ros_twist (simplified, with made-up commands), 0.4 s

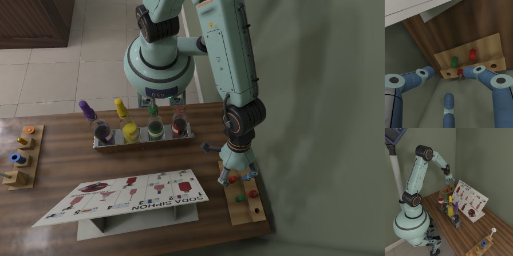R 493 202 203, 33 12 -94, -59 80 -11, 52, tips 0 -34 147, 29 17 147, -29 17 146. Base. Camera 613 -6 811, -43 15 -89, 12 99 10

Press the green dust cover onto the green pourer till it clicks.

twist: {linear: {x: 0.104, y: 0.121, z: -0.146}, angular: {x: -0.19, y: 0.57, z: -0.08}}
gripper: {position: 0.052}
thumb: {thumb_x: 0.000, thumb_y: 0.000, thumb_z: 0.000}
index: {index_x: 0.000, index_y: 0.000, index_z: 0.000}
middle: {middle_x: 0.000, middle_y: 0.000, middle_z: 0.000}
cmd_vel: {linear: {x: 0.000, y: 0.000}, angular: {z: 0.000}}
